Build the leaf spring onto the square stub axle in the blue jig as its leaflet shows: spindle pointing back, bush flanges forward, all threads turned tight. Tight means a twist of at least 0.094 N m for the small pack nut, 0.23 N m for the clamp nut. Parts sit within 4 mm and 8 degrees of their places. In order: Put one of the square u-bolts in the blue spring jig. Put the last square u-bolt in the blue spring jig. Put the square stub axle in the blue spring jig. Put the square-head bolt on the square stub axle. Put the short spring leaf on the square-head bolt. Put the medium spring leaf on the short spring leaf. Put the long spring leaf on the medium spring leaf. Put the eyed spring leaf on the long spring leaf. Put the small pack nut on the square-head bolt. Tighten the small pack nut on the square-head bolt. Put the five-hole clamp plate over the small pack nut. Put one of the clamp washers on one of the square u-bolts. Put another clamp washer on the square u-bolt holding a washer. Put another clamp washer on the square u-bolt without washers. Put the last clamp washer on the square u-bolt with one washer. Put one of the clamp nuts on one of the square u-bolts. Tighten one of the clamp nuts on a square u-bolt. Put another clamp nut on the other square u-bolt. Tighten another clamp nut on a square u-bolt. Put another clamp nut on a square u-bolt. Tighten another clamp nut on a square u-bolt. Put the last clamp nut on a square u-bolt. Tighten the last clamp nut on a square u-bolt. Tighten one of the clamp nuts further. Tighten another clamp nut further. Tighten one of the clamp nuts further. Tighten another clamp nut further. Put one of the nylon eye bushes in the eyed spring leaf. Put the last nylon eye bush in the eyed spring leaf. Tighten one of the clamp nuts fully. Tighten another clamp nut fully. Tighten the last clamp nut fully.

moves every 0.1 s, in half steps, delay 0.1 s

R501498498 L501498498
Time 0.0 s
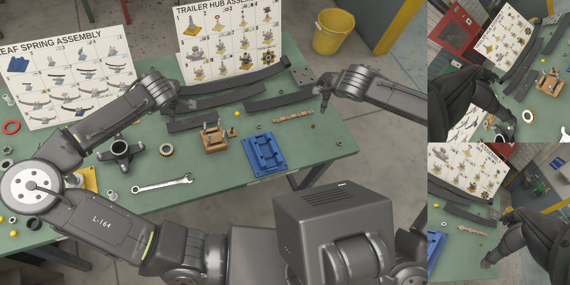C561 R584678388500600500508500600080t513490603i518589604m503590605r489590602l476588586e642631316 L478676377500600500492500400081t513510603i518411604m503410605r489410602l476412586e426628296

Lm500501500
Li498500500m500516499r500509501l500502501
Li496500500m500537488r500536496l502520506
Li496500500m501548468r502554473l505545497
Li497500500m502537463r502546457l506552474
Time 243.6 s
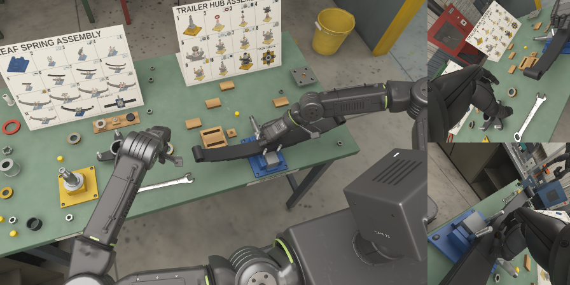C561 R553726374490599513411497455011t514523591i514556592m505537562r492534555l482533550e645658369 L472689347500600500486500401038t513495604i512426605m506463562r492466555l482467550e448657253

R503498499506474500500
hold
R503498499
hold
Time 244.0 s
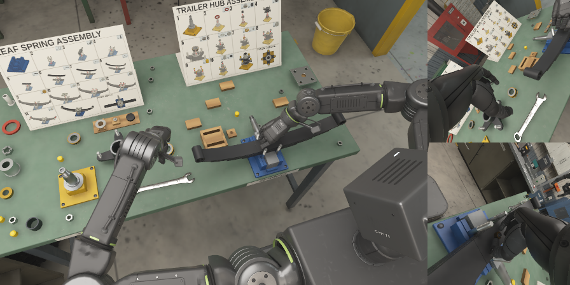C561 R553726374488598515420500439011t514523591i514556592m505537562r492534555l482533550e644660370 L472689347500600500486500401038t513495604i512426605m506463562r492466555l482467550e448656253

Rt500504500i500497500
Rt500505500i500495500
hold
Ri501495500
Ri501495500
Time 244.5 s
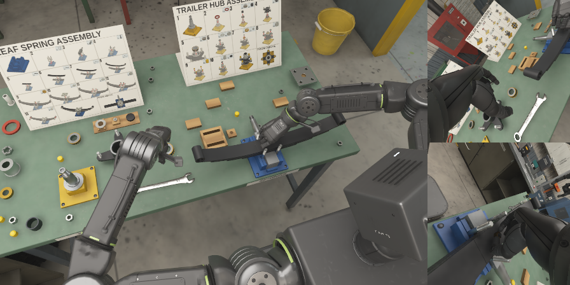C561 R553726374488598515420500439005t514527591i515552592m505537562r492534555l482533550e644660370 L472689347500600500486500401038t513495604i512426605m506463562r492466555l482467550e448656253

Rt500501500i501495500
Rt501503497i501494497l500500499
Rt502513492i503486490m500500498r500500498l500500498
Rt503522485i505479482m500500497l501500498
Rt503522485i505478481r500500497l501500498
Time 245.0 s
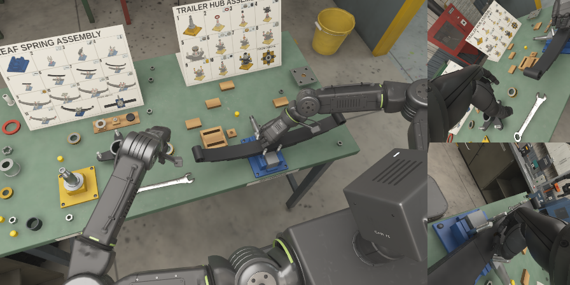C561 R552725374488598515420500439002t515528590i515550592m505537562r492534555l482533550e644660370 L472689347500600500486500401038t513495604i512426605m506463562r492466555l482467550e448656253

Rt504525484i506476480m500500497l501501498
Rm500500497r500500498
Rr500500498l500500498
Ri506475479m500500497r500500498l500500498
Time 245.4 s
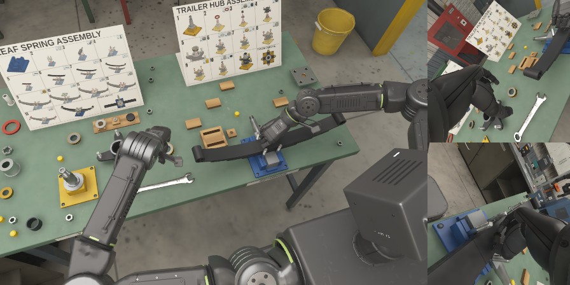C561 R553725374488598515420500439002t515529590i515550593m505537558r492534552l483534547e644660370 L472689347500600500486500401038t513495604i512426605m506463562r492466555l482467550e448656253

hold
Ri506475478m500500498r500500498l500500498
Rm500500498r500500498
hold
hold
Rm500501499r500501499l500501499
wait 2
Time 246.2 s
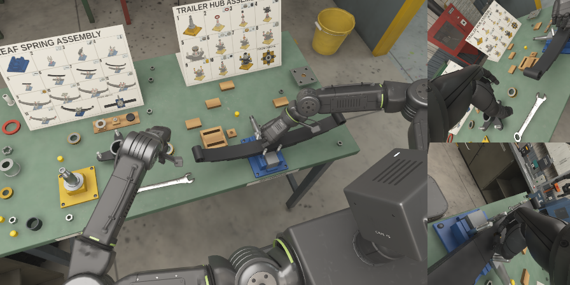C561 R553725374488598515420500439002t515529590i515550593m505538553r492534548l482534543e644660370 L472689347500600500486500401038t513495604i512426605m506463562r492466555l482467550e448656253

hold
Rr499501499l500501499
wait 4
R503502499500508500500
R503502499500516500500
R503502499500522500500
R503502499502524501500
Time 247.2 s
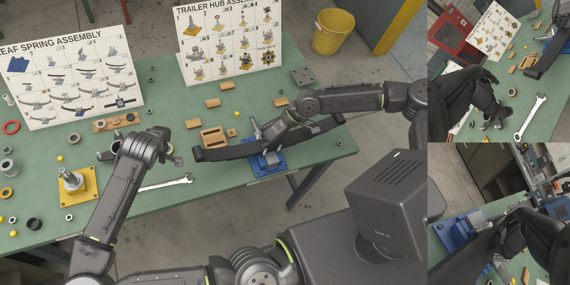C561 R553725374489598515419500441002t515529590i515550593m505538553r491535547l481535542e644659370 L472689347500600500486500401038t513495604i512426605m506463562r492466555l482467550e448656253

R504502499500524500500e501476498
R504502499500524500500
R504502499500524500500
R503502499500524500500
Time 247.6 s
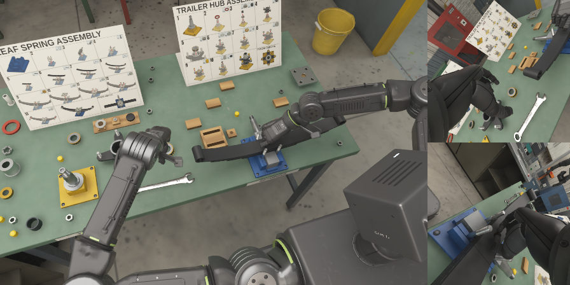C561 R553725374491598517411500455002t515529590i515550593m505538553r491535547l481535542e645655369 L472689347500600500486500401038t513495604i512426605m506463562r492466555l482467550e448657253

R503502499500524500500
R504502499500524500500
R504502499500524500500
R504502499500524500500
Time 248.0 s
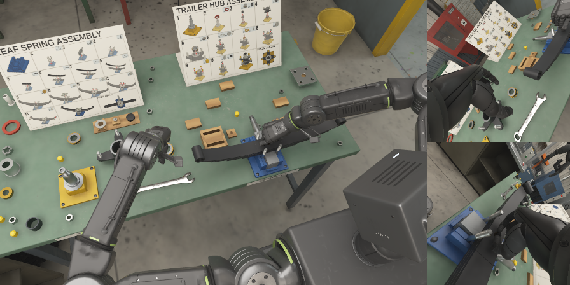C561 R553725374494598518405500468002t515529590i515550593m505538553r491535547l481535542e644650369 L472689347500600500486500401038t513495604i512426605m506463562r492466555l482467550e448657254

R504502499500524500500
R504502499500524500500
R504502499500524500500
R504502499500524500500t504523484i506475477r500501500
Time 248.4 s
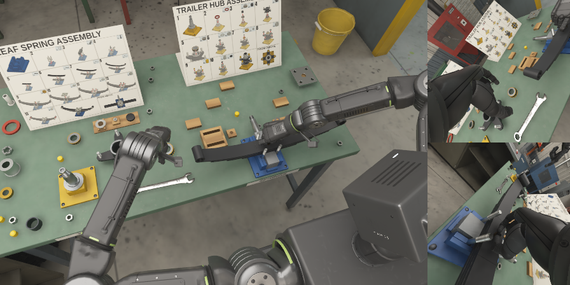C561 R553725374496598519402500480002t514529590i515550593m505538553r491535547l481535542e643647369 L472689347500600500486500401038t513495604i512426605m506463562r492466555l482467550e448657254

R504502499500526500500
R504502499500526500500
R504502499500526500500
R504502501500524500500
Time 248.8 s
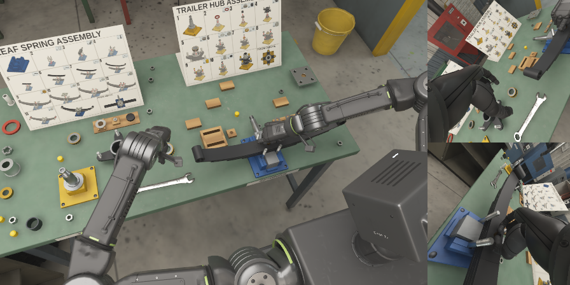C561 R553725374499598519400500495002t514529590i515550593m505538553r491536547l481535542e644650369 L472689347500600500486500401038t513495604i512426605m506463562r492466555l482467550e448657254

R504502501500524500500
R504502501500524500500
R504502501500520500500
R504502501500514500500
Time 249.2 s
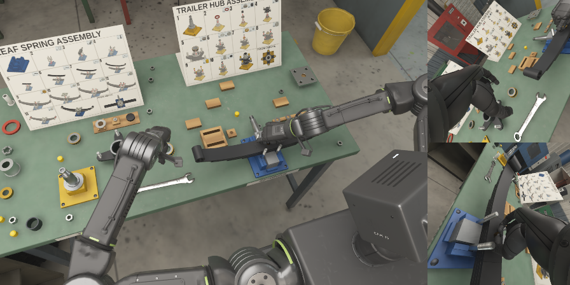C561 R553725374502598519401500511002t513529591i516550593m505538553r491536547l482535542e644653369 L472689347500600500486500401038t513495604i512426605m506463562r492466555l482467550e448657254

R504502501500510500500
R506502502500510500500
R506502502500510500500
R506502502500510500500
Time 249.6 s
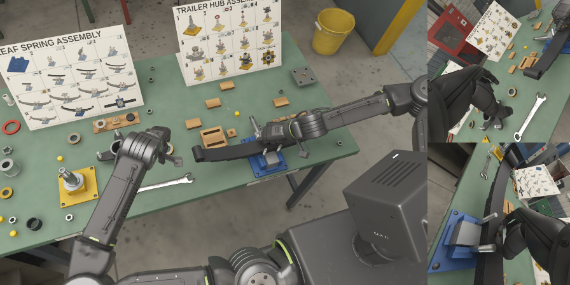C561 R553725374504598519402500518002t512529591i516550593m505538553r491536547l482535542e644655369 L472689347500600500486500401038t513495604i512426605m506463562r492466555l482467550e448657254

R506502502500510500500
R506502502500510500500
R506502502500508500500t508523484
R506502502500508500500
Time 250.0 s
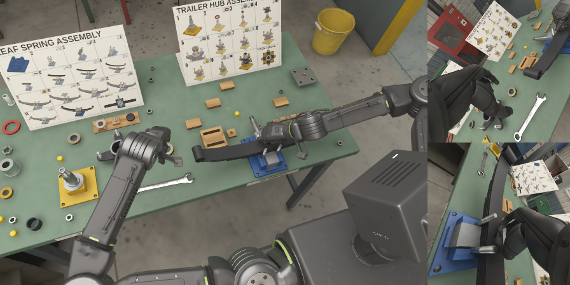C561 R553725374505598519403500523002t512529591i516551593m505538553r491536547l482535542e644656369 L472689347500600500486500401038t513495604i512426605m506463562r492466555l482467550e448657254

R506502502500508500500e497500501
R506502502500510500500e497502501
Re496504501
hold
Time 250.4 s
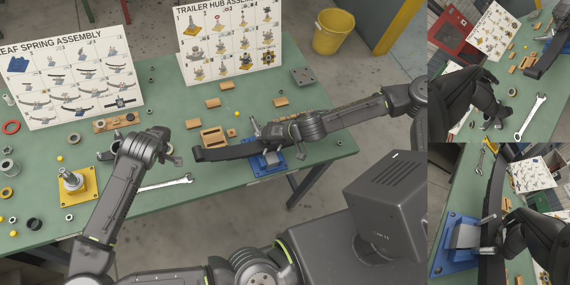C561 R553725374506598518404500527002t512529591i516550593m505538553r491536547l482535542e643656370 L472689347500600500486500401038t513495604i512426605m506463562r492466555l482467550e448657254

hold
R508504502t507519488i504479483
R510506503t503507497i501492496
R510506503499502502500t500499500i500501500
